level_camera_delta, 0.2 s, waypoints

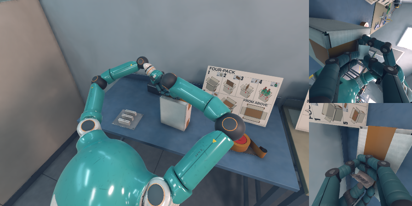R 108 546 728, 27 74 61, -21 67 -71, 0, tips 0 -9 144, 12 1 145, -12 -1 143. L 59 528 724, 65 50 -58, 49 -85 -18, 11, tips 0 16 146, 12 -9 144, -12 -14 146. Base. Camera 1624, -4 64 76, 100 5 0

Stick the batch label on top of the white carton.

R501506500500500499500t500501500i500501501m500508503 L493499506500500500496t500499499i500505498m500500500 B500500500
